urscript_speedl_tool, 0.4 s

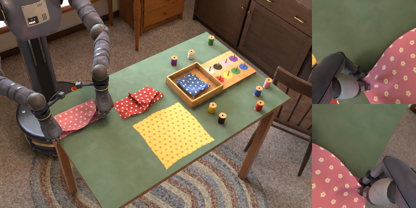R -385 1284 930, -14 92 36, 60 37 -71, 0, tips 15 46 123, 22 52 126, 3 48 125, -13 47 122, -28 49 109. L -219 1284 1063, -28 92 27, -44 -37 82, 0, tips 14 -46 125, 22 -53 126, 5 -51 127, -13 -47 122, -28 -49 110. Base. Camera 1310, 3 75 66, 100 -4 0

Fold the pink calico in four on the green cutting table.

speedl(in_tool([0.000, 0.000, 0.000, 0.00, 0.00, 0.00]), a=5) # right
rq_move(255) # right
set_thumb([0.000, 0.000, 0.000]) # right
set_index([0.000, 0.000, 0.000]) # right
set_middle([0.000, 0.000, 0.000]) # right
set_ring([0.000, 0.000, 0.000]) # right
set_little([0.000, 0.000, 0.000]) # right
speedl(in_tool([0.000, 0.000, 0.000, 0.00, 0.00, 0.00]), a=5) # left
rq_move(255) # left
set_thumb([0.000, 0.000, 0.000]) # left
set_index([0.000, 0.000, 0.000]) # left
set_middle([0.000, 0.000, 0.000]) # left
set_ring([0.000, 0.000, 0.000]) # left
set_little([0.000, 0.000, 0.000]) # left
set_base([0.000, 0.000, 0.000])
